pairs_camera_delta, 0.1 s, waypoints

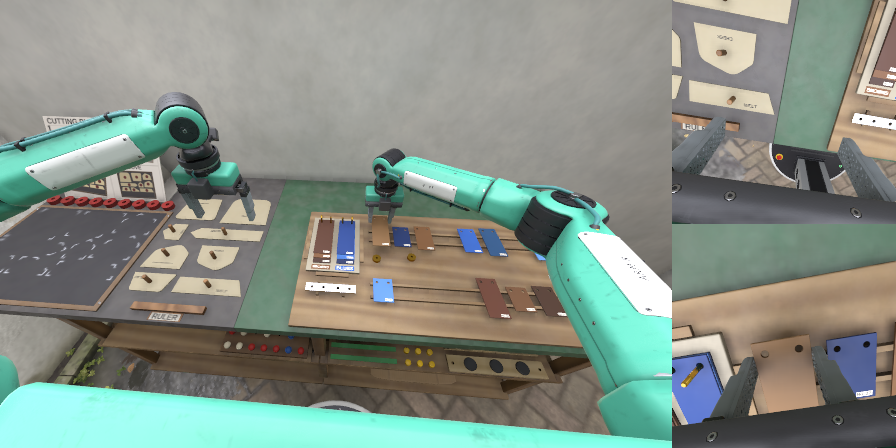R 147 -17 802, 1 69 73, 100 4 -5, 53. L -251 -24 543, 0 69 72, 100 5 -5, 110. Base. Camera 1449, 0 -69 -72

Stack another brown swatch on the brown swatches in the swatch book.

R: position x=-49 y=-24 z=-25 rotation rx=-0.1 ry=+0.0 rz=+0.0 grip=-11 | L: position x=+0 y=+0 z=+0 rotation rx=+0.1 ry=+0.0 rz=+0.0 | base forward=+0 left=+0 turn_left=+0.0
